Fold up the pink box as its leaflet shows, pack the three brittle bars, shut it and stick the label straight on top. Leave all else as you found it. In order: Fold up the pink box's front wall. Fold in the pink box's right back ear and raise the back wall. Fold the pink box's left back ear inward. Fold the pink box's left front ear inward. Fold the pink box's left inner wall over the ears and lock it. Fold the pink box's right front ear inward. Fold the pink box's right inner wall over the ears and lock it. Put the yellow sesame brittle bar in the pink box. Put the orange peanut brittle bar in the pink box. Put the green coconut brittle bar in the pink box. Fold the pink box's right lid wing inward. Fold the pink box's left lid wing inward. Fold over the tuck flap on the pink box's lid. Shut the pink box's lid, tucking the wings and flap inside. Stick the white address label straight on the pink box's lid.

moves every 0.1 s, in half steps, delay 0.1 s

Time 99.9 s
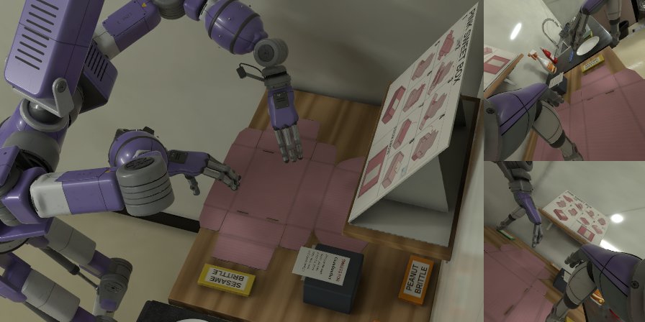C548 R473828534553584490582446484096t515488623i521606624m504606625r487607622e446766479 L515832569518598496490505599096t515512623i521394624m504394625r487393622e446767633

L506500476 B498500511
L503498479500504500500 B498500510
L505500483 B499500508
L507502487500502500500e507498487 B499500507
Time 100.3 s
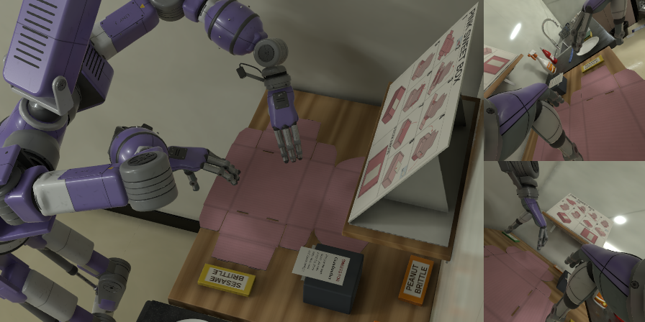C548 R473828537554584491583446486096t515488623i521606624m504606625r487607622e447766482 L514832569518598496490505599096t515512623i521394624m504394625r487393622e446768632

L505500488e507494487 B499501505
L501500493500502500500 B499501503
hold
hold
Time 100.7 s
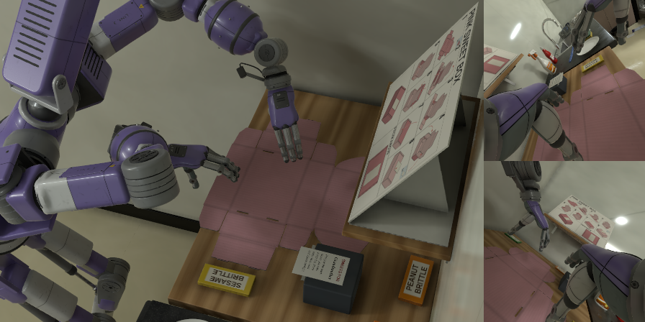C548 R472828539554584492583446487096t515488623i521606624m504606625r487607622e448766483 L514832570518598496490505599096t515512623i521394624m504394625r487393622e445767631

L501500499
hold
hold
hold
L500498503
